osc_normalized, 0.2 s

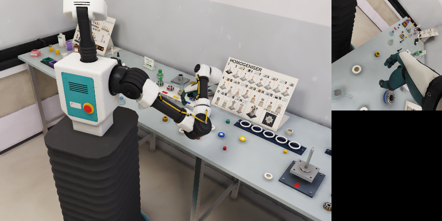R 413 -318 133, 1 0 -100, 19 98 0, 48, tips 15 15 124, 23 78 126, 6 79 125, -10 40 66, -21 39 60. Base. Camera -966 -653 1017, 79 27 -55, 34 -94 2

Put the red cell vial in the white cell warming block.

[-0.184, -0.179, -0.004, 0.000, 0.008, 0.303, -0.01, 0.000, 0.000, 0.000, 0.000, 0.000, 0.000, 0.000, 0.000, 0.000, 0.000, 0.000, 0.000, 0.000, 0.000, 0.000, 0.000, 0.000, 0.000]
